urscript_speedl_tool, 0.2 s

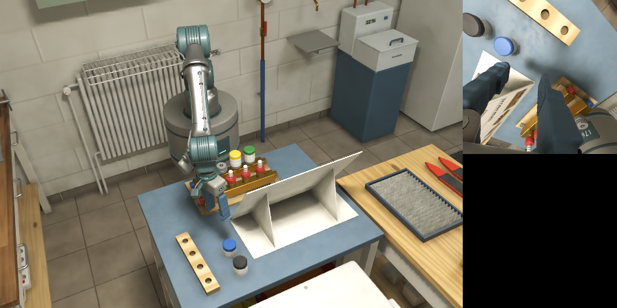R -112 980 949, 2 100 3, -70 -1 72, 53. Base. Camera 1973, -3 63 78, 100 5 0

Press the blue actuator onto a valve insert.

speedl(in_tool([0.121, -0.180, 0.081, -0.04, 0.03, -0.72]), a=5)
rq_move(104)
set_base([0.000, 0.000, 0.00])
